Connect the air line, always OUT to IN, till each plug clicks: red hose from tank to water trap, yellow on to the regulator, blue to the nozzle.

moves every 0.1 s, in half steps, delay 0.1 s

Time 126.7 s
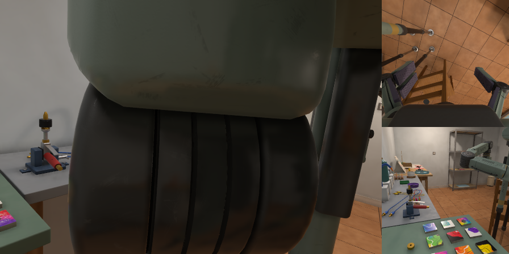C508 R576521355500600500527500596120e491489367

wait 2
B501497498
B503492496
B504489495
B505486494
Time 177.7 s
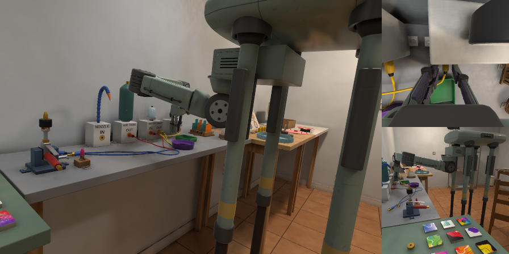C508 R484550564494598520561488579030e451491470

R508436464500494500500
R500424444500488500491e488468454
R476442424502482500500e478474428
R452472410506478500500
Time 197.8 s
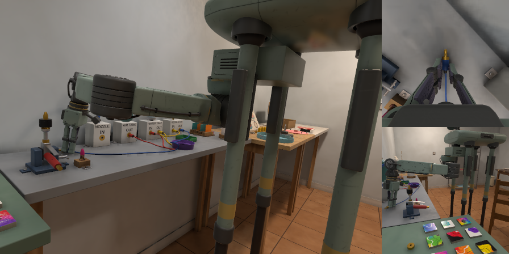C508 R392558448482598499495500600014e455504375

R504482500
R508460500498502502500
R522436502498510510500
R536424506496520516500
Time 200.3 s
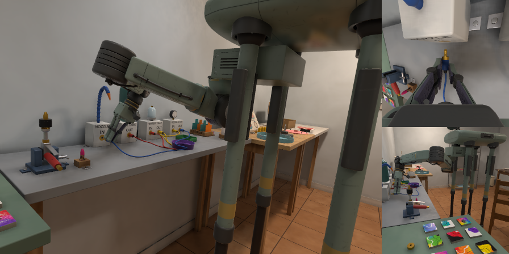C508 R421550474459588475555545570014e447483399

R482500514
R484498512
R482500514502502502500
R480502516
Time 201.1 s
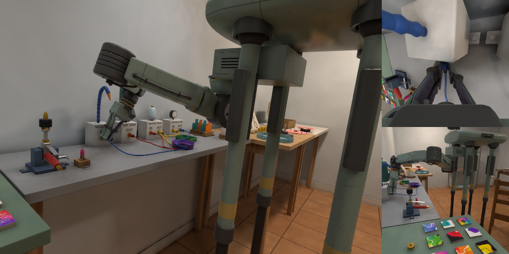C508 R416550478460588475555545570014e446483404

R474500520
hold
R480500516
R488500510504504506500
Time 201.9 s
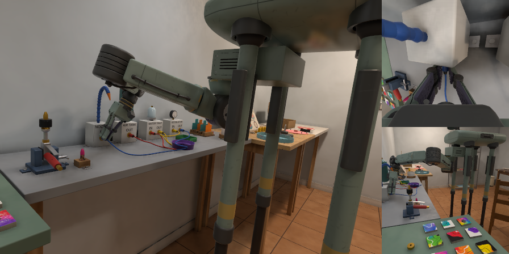C508 R415550478459588475555546570014e445484404

hold
hold
R502500500498500498516
R498500502
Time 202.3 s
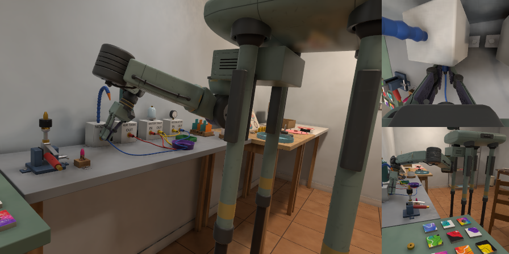C508 R415550478458588476555546570014e446484404

R496500504
R496500502500500500500
hold
hold
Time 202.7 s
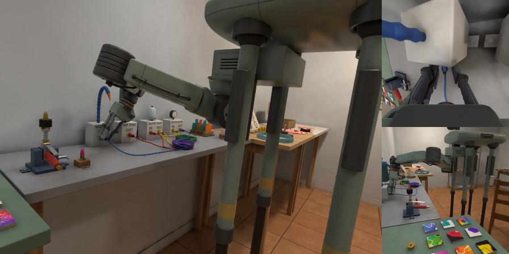C508 R415550479459588475555546570029e445484404

hold
hold
R506484504
R518468504
R538448498504502500500
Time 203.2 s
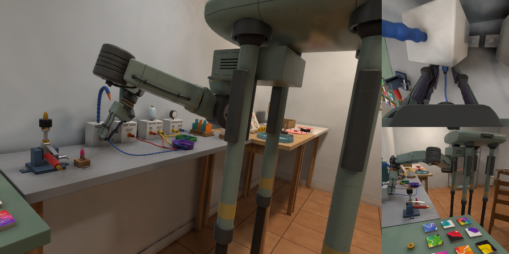C508 R415549479459588475555546570029e446483405

R554436490508502498530
R562442476518502494500e526490436
R564454464528502492500e534512404
R560460458534502490500e542528392
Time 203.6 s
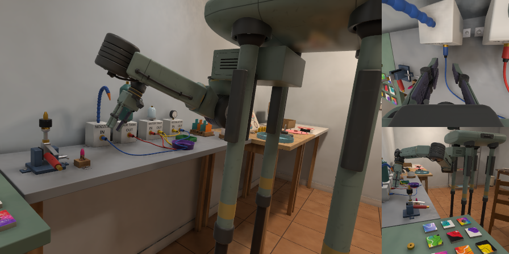C508 R426537477460590482557539572035e450478397

R560462458536502490500
R556468460532502490500
R548472466524502492500
R532480476514502494500
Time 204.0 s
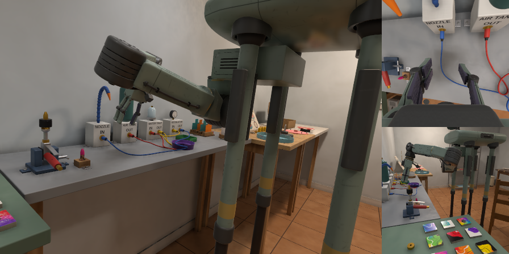C508 R439529468465594506560517578060e460486375

R522488486508500496500
R510496494
hold
R500500500
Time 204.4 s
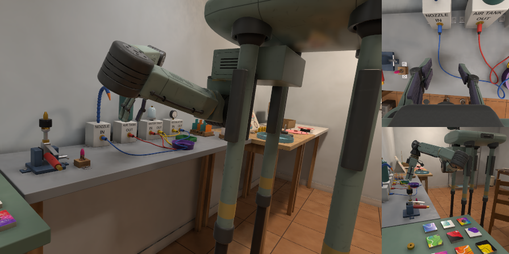C508 R444526464468594513561510579060e464489368

hold
hold
hold
hold
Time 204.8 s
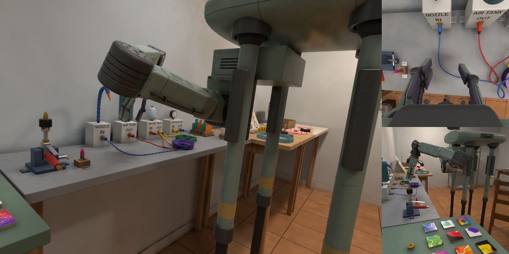C508 R444526464468594513561510579060e464489368

hold
hold
hold
hold
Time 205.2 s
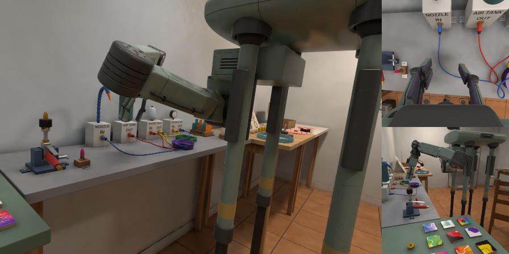C508 R444526464468594513561510579060e464489368

done
